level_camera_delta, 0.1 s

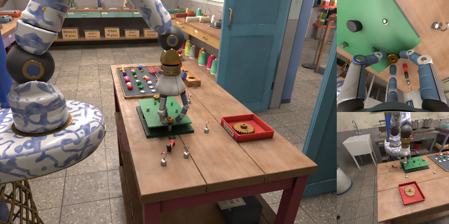R 12 392 767, 0 100 1, 52 0 -86, 36, tips 0 -25 147, 22 13 147, -23 13 147. Base. Camera 1300, 1 44 90, 100 -2 0

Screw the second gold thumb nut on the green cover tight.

R500502500500500500490t500506500i495497500m504497500 B500500500
